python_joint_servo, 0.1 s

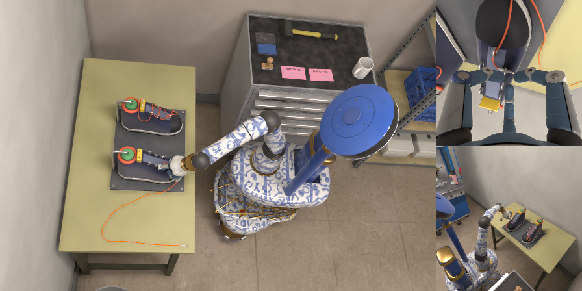R joints -14 15 18 95 -36 54 -22, 568 169 143, 51 -17 -85, 33 94 1, 19, tips 0 -18 132, 15 8 132, -15 9 133. Torso joints 350. Base. Camera 627 930 1962, -14 -44 -89, -99 -2 17
arm.servo_j([-0.244, 0.258, 0.318, 1.661, -0.631, 0.938, -0.386])
arm.gripper.move(0.019)
arm.move_thumb(0.000, -0.018, 0.132)
arm.move_index(0.015, 0.008, 0.132)
arm.move_middle(-0.015, 0.009, 0.133)
torso.move(0.350)
base.move(0.000, 0.000, 0.000)

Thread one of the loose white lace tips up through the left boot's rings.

arm.servo_j([-0.223, 0.251, 0.346, 1.685, -0.660, 0.913, -0.619])
arm.move_thumb(0.000, -0.019, 0.133)
arm.move_index(0.015, 0.009, 0.132)
arm.move_middle(-0.015, 0.008, 0.132)
